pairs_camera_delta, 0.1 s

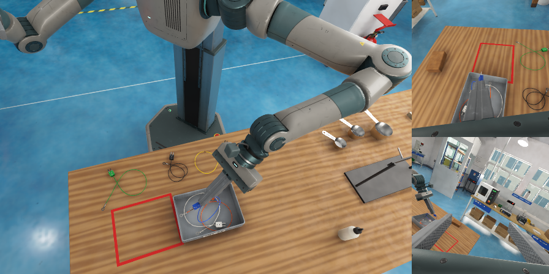R -485 -203 452, 56 78 -29, -73 30 -61, 128. L -4 174 646, -58 71 39, -59 -70 39, 0. Camera 780, 6 -53 -85

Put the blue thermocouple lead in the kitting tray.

R: rotation rx=-0.1 ry=+0.0 rz=+0.0 | L: position x=-9 y=+15 z=+37 rotation rx=+0.2 ry=+0.3 rz=+0.7
